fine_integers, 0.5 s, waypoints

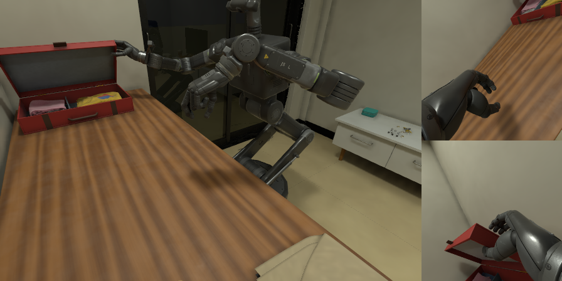R 621 -439 281, 100 3 -2, 4 -84 54, 45, tips 15 16 124, 21 76 125, 4 76 125, -12 77 121, -27 79 110. L 536 325 192, 10 -4 -99, -93 35 -10, 30, tips 15 -24 125, 24 -69 125, 6 -69 125, -10 -40 66, -21 -39 59. Base. Camera 839 884 471, -45 -74 -51, -85 52 0
62072,-43941,28052,19205,5994,19028,4488,1485,1647,12430,2094,7630,12525,409,7640,12533,-1243,7673,12143,-2735,7910,10954,53566,32494,19233,-17595,25281,-1307,2975,1527,-2437,12470,2373,-6918,12529,640,-6906,12547,-968,-4018,6619,-2110,-3870,5943,0,0,0

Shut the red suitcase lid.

61856,-38804,26616,18402,9009,17505,4296,1494,1702,12429,2090,7671,12522,413,7681,12528,-1240,7678,12141,-2721,7900,10954,53546,32505,19247,-17742,25236,-1301,3021,1527,-2444,12470,2415,-7005,12571,637,-6902,12550,-975,-4035,6561,-2083,-3871,5943,47,4,0
